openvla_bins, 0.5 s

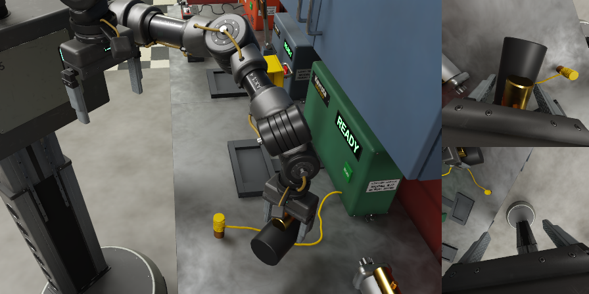R -196 -83 663, -1 76 65, -61 51 -60, 110. L 147 185 860, -2 78 62, -75 -42 50, 80. Camera 854, 0 -76 -65

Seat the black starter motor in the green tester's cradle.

128 128 128 128 128 128 255 114 74 199 128 83 89 162
